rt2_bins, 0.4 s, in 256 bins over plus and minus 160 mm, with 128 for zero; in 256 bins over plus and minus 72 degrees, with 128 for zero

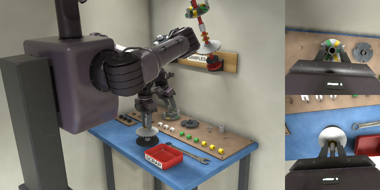R 428 60 937, 0 0 -100, -12 -99 0, 29. L 708 147 932, 42 -5 -91, -12 -99 0, 46. Base. Camera -411 -786 1472, 66 68 -31, 70 -71 -5

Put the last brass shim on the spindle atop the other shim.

0 129 128 128 128 128 128 158 128 128 128 128 128 128 147 128 128 128
